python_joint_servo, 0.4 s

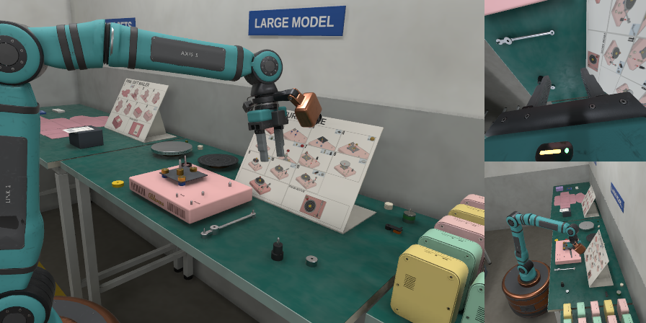R joints -18 2 95 -11 77 63, 680 161 189, 16 -15 -98, 68 73 0, 58. Base. Camera 579 -756 460, 2 95 -30, 100 -1 3
arm.servo_j([-0.321, 0.030, 1.666, -0.199, 1.343, 1.106])
arm.gripper.move(0.058)
base.move(0.000, 0.000, 0.000)

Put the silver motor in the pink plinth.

arm.servo_j([-0.172, 0.150, 1.530, -0.084, 1.122, 0.249])
